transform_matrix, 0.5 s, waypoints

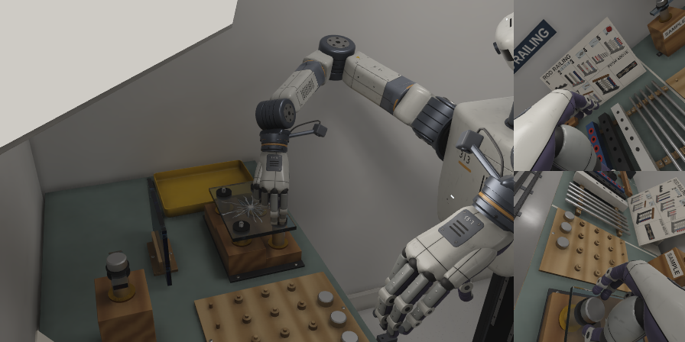R 461 -220 925, 0 -1 -100, 36 93 0, 43, tips 15 18 124, 24 76 125, 6 76 126, -10 40 66, -21 39 60. L 459 306 1137, 0 0 -100, -100 0 0, 96, tips 15 12 123, 21 -106 124, 4 -106 125, -13 -107 122, -28 -104 102. Base. Camera 798 692 1596, -26 -83 -50, -96 30 0
right matrix: -0.934 0.357 0.004 0.461 0.357 0.934 -0.006 -0.220 -0.005 -0.004 -1.000 0.925; gripper: 0.043; thumb: 0.015 0.018 0.124; index: 0.024 0.076 0.125; middle: 0.006 0.076 0.126; ring: -0.010 0.040 0.066; little: -0.021 0.039 0.060
left matrix: 0.000 -1.000 0.000 0.459 -1.000 0.000 -0.001 0.306 0.001 0.000 -1.000 1.137; gripper: 0.096; thumb: 0.015 0.012 0.123; index: 0.021 -0.106 0.124; middle: 0.004 -0.106 0.125; ring: -0.013 -0.107 0.122; little: -0.028 -0.104 0.102
base: 0.000 0.000 0.000

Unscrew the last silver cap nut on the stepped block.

right matrix: -0.430 0.903 -0.005 0.460 0.903 0.430 0.002 -0.220 0.004 -0.004 -1.000 0.924; thumb: 0.015 0.019 0.124; ring: -0.010 0.040 0.065; little: -0.022 0.040 0.059
left matrix: 0.000 -1.000 0.000 0.460 -1.000 0.000 -0.001 0.305 0.001 0.000 -1.000 1.137
